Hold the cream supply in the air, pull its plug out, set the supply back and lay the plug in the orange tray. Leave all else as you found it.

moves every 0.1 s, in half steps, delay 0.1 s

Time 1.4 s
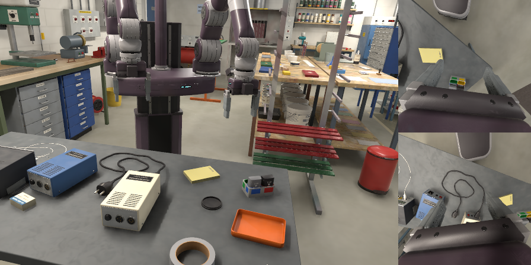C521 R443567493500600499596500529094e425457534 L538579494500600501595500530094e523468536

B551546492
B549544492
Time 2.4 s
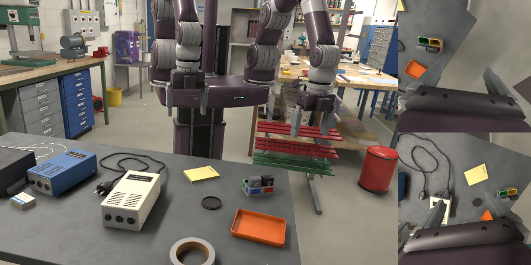C521 R493567459500600499597500524094e475457502 L587579455499600501597501525094e573468499

B507507499
hold
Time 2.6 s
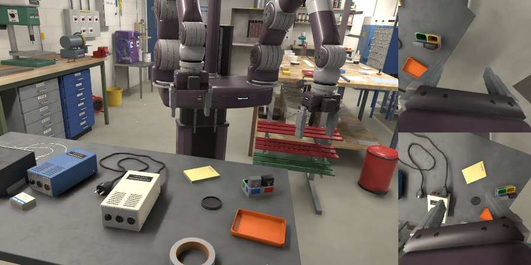C521 R495567458500600499597500524094e479457500 L589579454499600501597500525094e576468496

hold
hold
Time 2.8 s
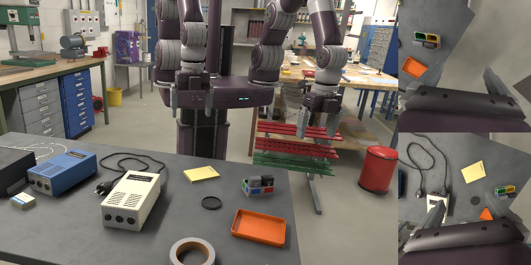C521 R495567457500600499597500524094e479457500 L590579453499600501597500525094e577468496

hold
hold
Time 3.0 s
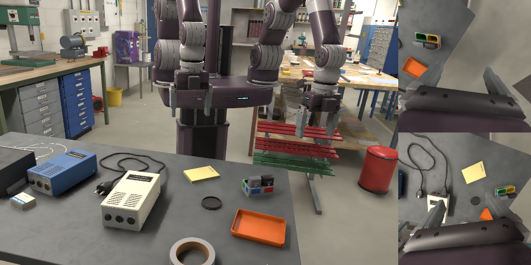C521 R495567458500600499597500524094e479457500 L590579454500600501597500525094e577468496

hold
hold
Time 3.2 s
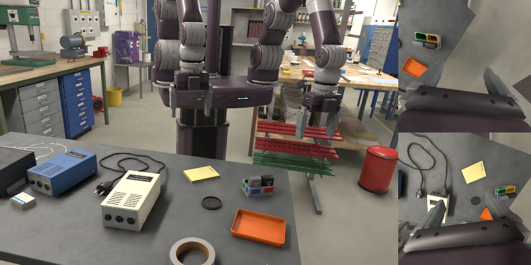C521 R495567457500600500597500524094e480457499 L590579453500600501597500525094e577468496

hold
hold
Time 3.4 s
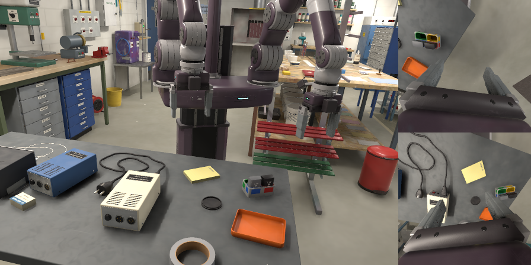C521 R495567457500600500597500524094e479457499 L590579453499600501597500525094e577468496

hold
R485520494496508499500 L454508487495502511500
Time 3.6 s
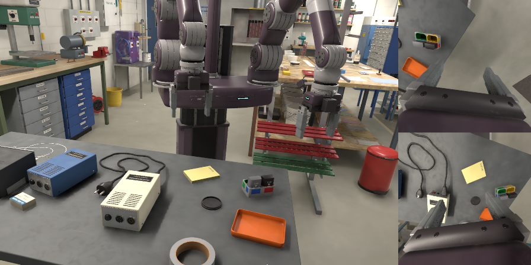C521 R495567458500600499597500524094e479457499 L590579453500600501597500525094e577468496

R468540488494516501500 L405516476491504521500
R460548487494518501500 L388518470490506524500
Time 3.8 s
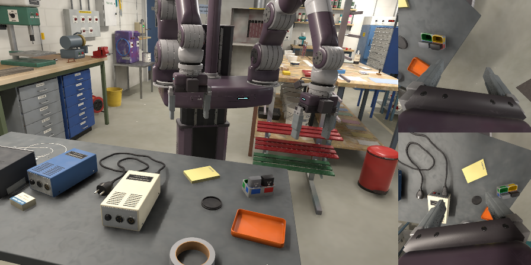C521 R493570457500600498598500520094e479457498 L583580451494600499597506524094e576468495

R460548487492516500500 L388516470490506526500
R462548487492518500500 L387516472487506528500
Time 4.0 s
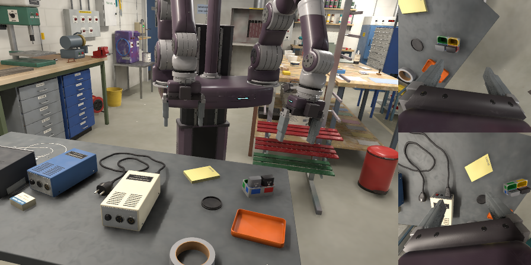C521 R490575455500600496599500515094e479459494 L574582449488599496597513522094e573470493

R462548487492518500500 L387516472487506528500
R462546487490518500500 L391516473487504528500
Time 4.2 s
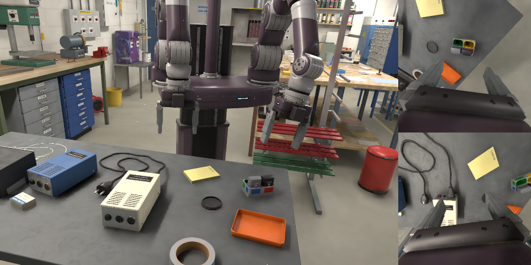C521 R484581453500600493600500506094e479462489 L559585444476597492595525519094e570472491

R462546485490518500500 L389514472487504528500
R462546487492518500500 L388514470487506528500
